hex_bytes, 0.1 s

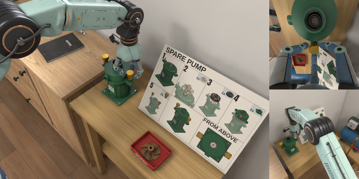R -28 668 675, -1 100 -1, 96 1 28, 37, tips 0 -26 147, 23 13 147, -23 14 147. Camera 1625, -1 75 66, 100 2 0

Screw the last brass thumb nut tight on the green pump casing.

80080080080A803530BDD800800800800800800800800800
